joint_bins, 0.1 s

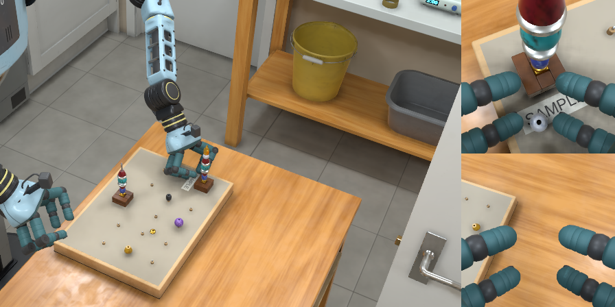R joints 80 88 -82 124 73 -45 112, 521 -303 1122, 66 24 -71, 34 -94 0, 27, tips 19 -22 109, 19 22 109, -19 22 109, -19 -22 109. L joints 75 45 -109 97 -154 31 -23, 581 136 923, 64 -30 -71, -42 -91 0, 23, tips 19 19 109, 19 -19 109, -19 -19 109, -19 19 109. Torso joints 803. Base. Camera 1072 -954 2086, -27 70 -67, 90 42 8

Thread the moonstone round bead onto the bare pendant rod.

128 128 128 128 128 128 128 63 128 128 128 128 128 128 128 128 128 128 128 128 128 128 128 128 128 128 128 31 128 126 128 128 130 128 128 130 128 128 126 128 128 128 128 128
